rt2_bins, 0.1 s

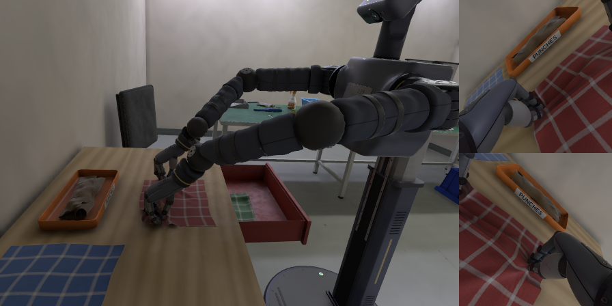R 686 -125 817, 1 0 -100, 100 10 1, 0, tips 15 40 126, 22 51 126, 3 49 126, -12 47 122, -27 49 109. L 691 88 816, 1 0 -100, -99 11 -1, 0, tips 15 -40 125, 21 -53 126, 4 -51 126, -13 -47 122, -28 -49 109. Base. Camera 650 769 1279, -19 -91 -36, -98 17 9

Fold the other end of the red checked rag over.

0 126 128 133 128 128 128 255 128 128 128 128 128 128 128 128 128 128 128 128 128 128 128 126 128 133 128 128 128 255 128 128 128 128 128 128 128 128 128 128 128 128 128 128 128 128 128 128
